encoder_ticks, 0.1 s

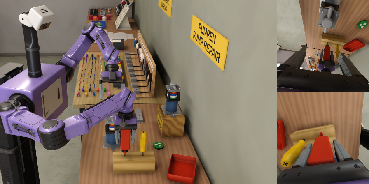R joints 96 32 94 91 -44 -120 -9, 523 -102 158, 0 0 -100, -94 -33 0, 60. L joints 158 47 47 124 -23 -56 -3, 412 66 277, 19 -52 -83, 94 34 0, 94. Torso joints 728. Base. Camera 814 -1216 938, -19 88 -43, 97 23 4
3141,2409,3115,3082,1550,685,1946,60,3843,2577,2584,3458,1786,1411,2008,94,728,0,0,2048

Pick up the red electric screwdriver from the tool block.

3140,2408,3116,3082,1547,686,1945,60,3843,2577,2584,3459,1786,1411,2008,94,729,0,0,2048
